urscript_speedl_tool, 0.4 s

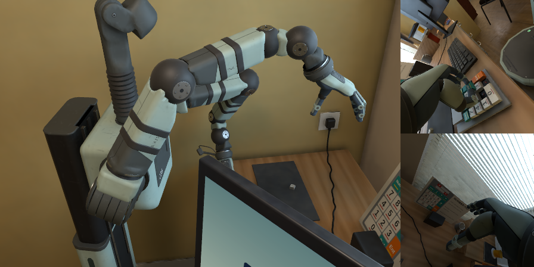R 291 501 801, 0 100 0, 99 0 -16, 81, tips 13 -10 103, 18 89 104, 3 90 105, -11 90 102. L 39 1020 1128, 2 100 0, -21 0 98, 7, tips 14 -25 91, 16 -51 92, 5 -38 52, -9 -36 47. Base. Camera 1065, -3 56 83, 100 6 0

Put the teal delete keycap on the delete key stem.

speedl(in_tool([0.000, 0.000, 0.000, 0.00, 0.00, 0.00]), a=5) # right
rq_move(0) # right
set_thumb([0.000, 0.000, 0.000]) # right
set_index([0.000, 0.000, 0.000]) # right
set_middle([0.000, 0.000, 0.000]) # right
set_ring([0.000, 0.000, 0.000]) # right
speedl(in_tool([0.050, -0.001, 0.008, 0.01, 0.00, 0.22]), a=5) # left
rq_move(255) # left
set_thumb([0.000, 0.000, 0.000]) # left
set_index([0.000, 0.000, 0.000]) # left
set_middle([0.000, 0.000, 0.000]) # left
set_ring([0.000, 0.000, 0.000]) # left
set_base([0.000, 0.000, 0.000])
